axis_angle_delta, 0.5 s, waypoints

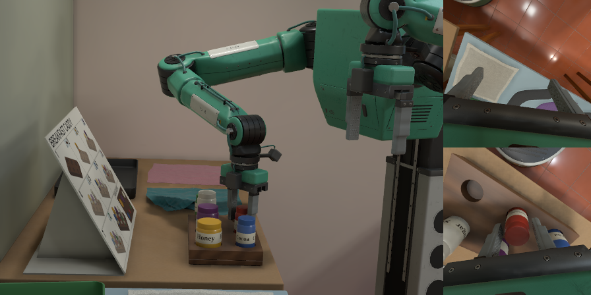R 415 1 73, 0 0 -100, -36 93 0, 50. L 448 515 356, 0 0 -100, 0 100 0, 110. Base. Camera 1140 1409 547, -42 -89 -19, -91 42 4

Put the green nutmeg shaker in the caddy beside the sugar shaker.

right position: 0.1 -0.1 3.8; rotation: 0.88 0.47 0.04 0.3; gripper: 5.3
left position: 0.0 0.0 0.0; rotation: 0.77 -0.64 -0.02 0.1
base: 0.0 0.0 0.1
